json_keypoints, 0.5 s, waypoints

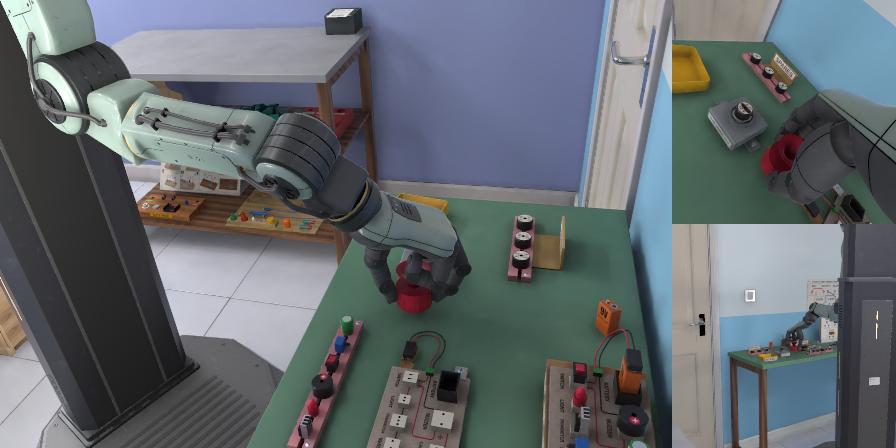R 528 181 42, -7 6 -100, 63 77 0, 36, tips 19 28 148, 31 83 150, 8 84 150, -14 51 67. Base. Camera 897 -296 529, -61 58 -53, 73 67 -10
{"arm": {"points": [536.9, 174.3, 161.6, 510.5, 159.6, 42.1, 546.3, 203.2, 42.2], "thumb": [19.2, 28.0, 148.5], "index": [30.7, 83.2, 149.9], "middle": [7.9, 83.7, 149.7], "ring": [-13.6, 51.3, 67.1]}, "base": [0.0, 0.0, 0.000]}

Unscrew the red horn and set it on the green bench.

{"arm": {"points": [536.9, 174.2, 150.1, 515.2, 165.0, 30.6, 541.7, 197.4, 30.6], "thumb": [22.7, 67.8, 134.6], "index": [28.5, 63.9, 144.5], "middle": [7.4, 65.4, 142.6], "ring": [-13.6, 51.3, 67.0]}, "base": [0.1, 0.0, 0.000]}
